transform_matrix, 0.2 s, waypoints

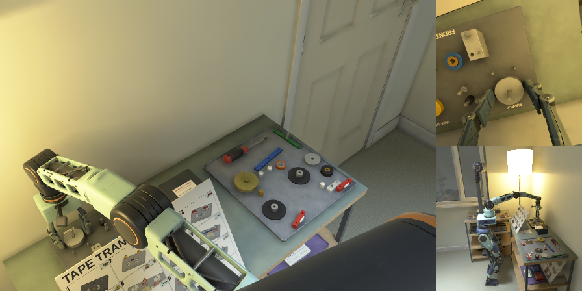R 708 146 67, 1 0 -100, 3 100 0, 64. Base. Camera -63 259 1056, 55 -46 -70, -65 -76 0
matrix: -1.000 0.026 0.008 0.708 0.026 1.000 0.000 0.146 -0.008 0.000 -1.000 0.067; gripper: 0.064
base: 0.000 0.000 0.000

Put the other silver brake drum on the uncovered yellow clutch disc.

matrix: -1.000 0.031 0.002 0.708 0.031 0.999 -0.010 0.145 -0.002 -0.010 -1.000 0.082
